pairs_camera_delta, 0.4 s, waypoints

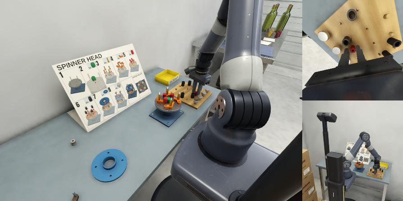R 261 -53 881, -4 80 59, -55 -51 66, 23. Base. Camera 1314, 3 -80 -60

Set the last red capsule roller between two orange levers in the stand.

position x=+0 y=+2 z=+1 rotation rx=+0.4 ry=+0.2 rz=-0.2 grip=-23 | base forward=+0 left=+0 turn_left=+0.0
